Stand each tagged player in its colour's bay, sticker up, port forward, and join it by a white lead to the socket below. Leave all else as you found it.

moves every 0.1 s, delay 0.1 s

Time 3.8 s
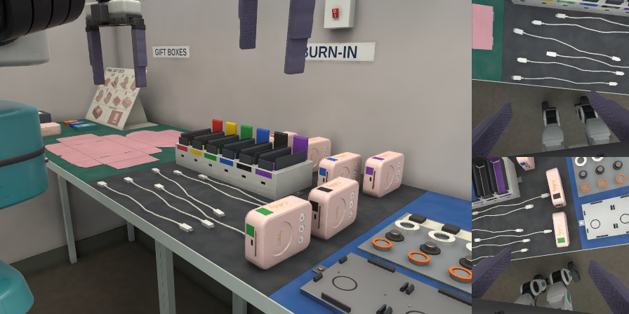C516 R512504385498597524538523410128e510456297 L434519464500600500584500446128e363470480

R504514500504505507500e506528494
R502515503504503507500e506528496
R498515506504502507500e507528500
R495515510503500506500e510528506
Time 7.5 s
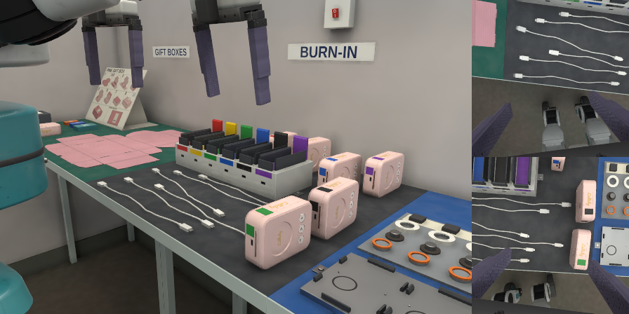C516 R499521415513598511563500422128e525462341 L430520464500600500586500448128e358471478

B479499562
R500500501 L499500500 B477498568
B477498569
B478499566
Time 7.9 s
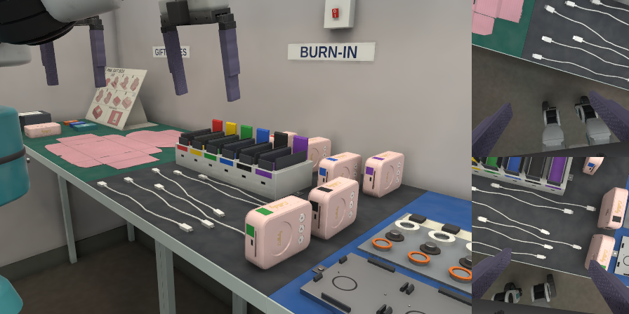C516 R484521425511598513576500435128e523462358 L406519461500600500594500465128e334471462

B481499559
B484499548
R501500499 B489499534
L502500500 B494500518
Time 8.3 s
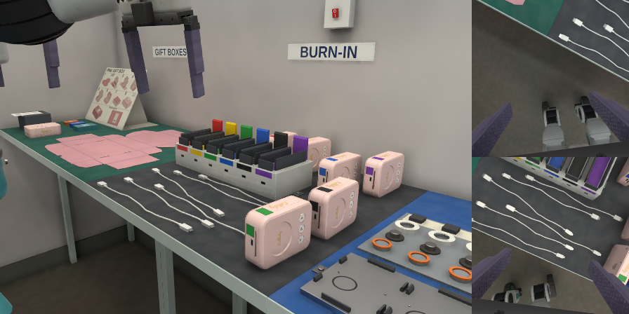C516 R467521433509598515586500450128e517462373 L384519454500600500598500482128e312471442

B502500508
R501501500 L502501501 B514500512
R501501501 B528501524
R500501503499500500500 L499502503 B541502537
